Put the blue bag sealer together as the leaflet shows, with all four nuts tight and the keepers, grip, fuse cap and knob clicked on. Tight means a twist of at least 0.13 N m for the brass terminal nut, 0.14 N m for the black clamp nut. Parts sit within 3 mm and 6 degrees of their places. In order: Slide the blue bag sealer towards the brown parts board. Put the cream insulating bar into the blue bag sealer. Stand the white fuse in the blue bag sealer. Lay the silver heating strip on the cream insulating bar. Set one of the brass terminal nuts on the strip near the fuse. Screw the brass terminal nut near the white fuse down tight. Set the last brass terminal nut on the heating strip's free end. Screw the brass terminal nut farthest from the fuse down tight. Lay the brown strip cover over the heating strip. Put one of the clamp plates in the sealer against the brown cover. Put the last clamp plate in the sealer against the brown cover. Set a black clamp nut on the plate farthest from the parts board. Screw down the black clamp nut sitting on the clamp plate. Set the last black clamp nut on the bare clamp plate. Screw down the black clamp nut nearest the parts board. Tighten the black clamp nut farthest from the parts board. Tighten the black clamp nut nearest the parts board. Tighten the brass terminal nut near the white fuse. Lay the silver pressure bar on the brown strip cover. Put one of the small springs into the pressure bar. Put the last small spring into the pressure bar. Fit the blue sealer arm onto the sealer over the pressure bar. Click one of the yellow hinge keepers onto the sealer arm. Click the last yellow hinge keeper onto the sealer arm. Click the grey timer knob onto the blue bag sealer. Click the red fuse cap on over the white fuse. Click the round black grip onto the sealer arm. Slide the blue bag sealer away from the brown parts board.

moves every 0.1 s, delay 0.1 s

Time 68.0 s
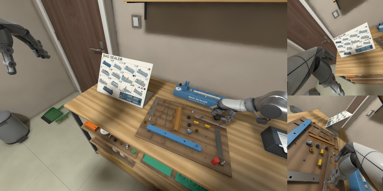C540 R597623351495599510425489565014t516528622i518570624m507547580r489543572e652550254 L403540342500600500495500400104t509510633i525388635m506387635r489387631e351517248

R489501460501469500500t500501500
R488502460501469499500t500503499i501495498m500500499r500500499
R488502460501469499500t500501500i500499500m500501500r501500500
R489503460501470499500t500502500i500498500m500501500e500498499
R489502460502470499500i500502501m500500501
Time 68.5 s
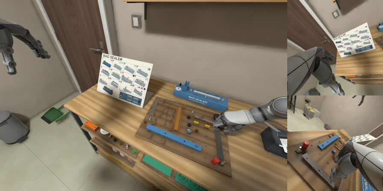C540 R591624329490599511401489510008t517533622i518567623m507547580r490543571e653546249 L403540342500600500495500400104t509510633i525388635m506387635r489387631e351517249

R488503460502469498500i500501500r499500500
R488504460502469498500
R489504461502471498500
R490504463502472498500
R492505469502477498500
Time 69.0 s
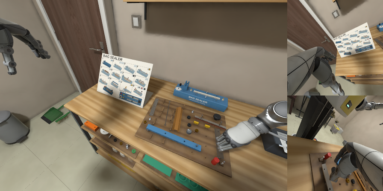C540 R586626310488599511407493463008t517533622i518568624m507547581r489543571e653545248 L403540342500600500495500400104t509510633i525388635m506387635r489387631e351517249

R494505477501483498500
R496504487500490499500
R498502494
hold
hold
